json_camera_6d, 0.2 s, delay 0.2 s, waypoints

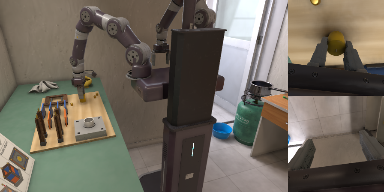R 112 -222 1348, 0 91 41, -94 14 -31, 94. L -386 -3 1244, 0 91 41, 8 41 -91, 36. Base. Camera 563, 1 -91 -41
{"right": {"position": [0.112, -0.222, 1.348], "rotation": [0.341, 0.385, -0.857, -0.940, 0.137, -0.312], "gripper": 0.094}, "left": {"position": [-0.386, -0.003, 1.244], "rotation": [0.997, -0.033, 0.076, 0.083, 0.410, -0.909], "gripper": 0.036}, "base": [0.000, 0.000, 0.000]}

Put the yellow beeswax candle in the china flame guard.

{"right": {"position": [0.112, -0.222, 1.347], "rotation": [0.341, 0.386, -0.857, -0.940, 0.136, -0.313], "gripper": 0.094}, "left": {"position": [-0.386, -0.008, 1.241], "rotation": [0.997, -0.028, 0.071, 0.076, 0.412, -0.908], "gripper": 0.030}, "base": [0.000, 0.000, 0.000]}
